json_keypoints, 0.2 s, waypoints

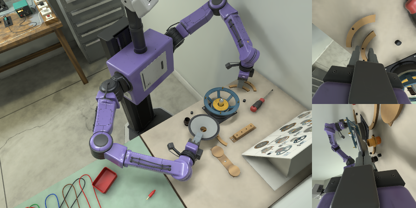R 510 -134 79, -21 94 -28, 6 -27 -96, 7. L 490 307 29, 0 0 -100, 35 -94 0, 28. Base. Camera 743 -567 1000, -45 39 -80, 75 65 -10
{"right": {"points": [534.7, -246.7, 111.8, 508.9, -130.6, 91.4, 510.5, -137.7, 65.9]}, "left": {"points": [490.0, 307.2, 149.3, 498.1, 284.6, 29.3, 481.5, 329.2, 29.3]}, "base": [0.0, 0.0, 0.000]}

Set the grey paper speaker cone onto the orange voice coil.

{"right": {"points": [548.1, -247.8, 107.9, 523.2, -131.8, 86.1, 524.6, -138.4, 62.9]}, "left": {"points": [489.8, 307.3, 149.5, 497.8, 284.7, 29.5, 481.3, 329.3, 29.4]}}
